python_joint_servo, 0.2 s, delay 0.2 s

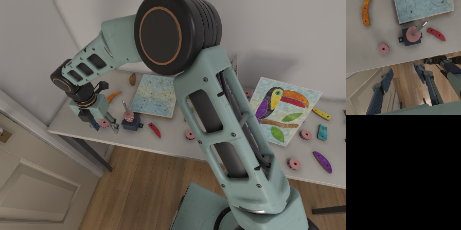R joints -55 49 31 86 -29 53 79, 167 548 123, 0 0 -100, 30 -95 0, 69. Torso joints 418. Base. Camera -17 165 721, 49 23 -84, 43 -90 0
arm.servo_j([-0.967, 0.852, 0.549, 1.505, -0.514, 0.929, 1.372])
arm.gripper.move(0.069)
torso.move(0.418)
base.move(0.000, 0.000, 0.000)

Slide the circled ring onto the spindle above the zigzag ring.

arm.servo_j([-1.049, 1.118, 0.509, 1.099, -0.528, 1.044, 1.271])
